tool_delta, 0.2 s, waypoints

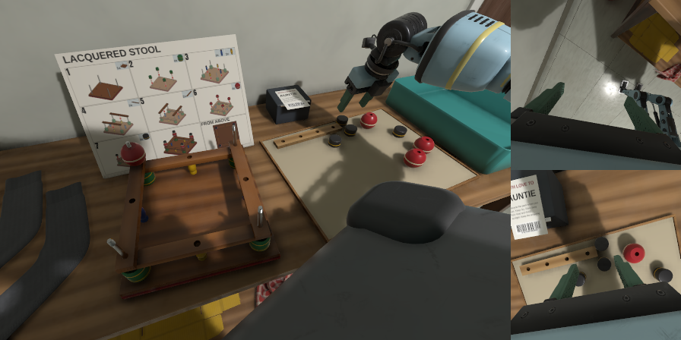R 280 359 594, -11 95 29, 94 0 35, 65. L -536 312 -288, 0 100 0, 78 0 63, 110. Base. Head -39 47. Camera 468, 0 73 68, 100 0 0

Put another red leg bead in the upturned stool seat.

R497550510499500500500 L500500500 B500500500 E500500
